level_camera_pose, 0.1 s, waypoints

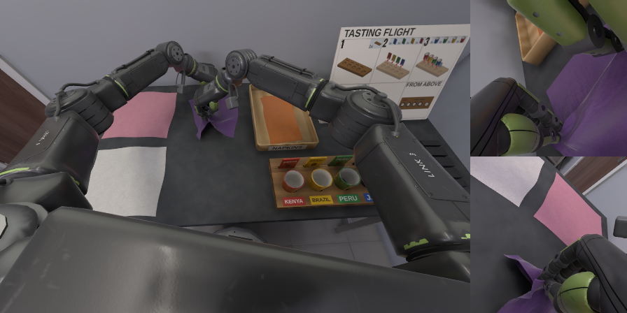R -87 468 426, 1 100 9, -100 0 5, 0, tips 14 55 118, 21 59 126, 3 57 125, -13 53 122, -28 54 109. L -98 502 596, -5 95 32, -99 1 -17, 0, tips 15 -44 125, 26 -51 126, 4 -50 127, -13 -47 121, -28 -49 109. Base. Head 10 60. Camera 538, 0 87 50, 100 0 0
R478617357501600509400500505000t500500500i500500500m500500500r500500500l500500500 L475626399495595532401501483000t500500500i500500500m500500500r500500500l500500500 B500500500 E500500

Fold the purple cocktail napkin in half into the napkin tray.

R478617356501600509400500504000t506520487i499478490m502491496l500501500 L476625399495595532401501484001t503478491i494515493m501507496r500499500l500499500 E496499
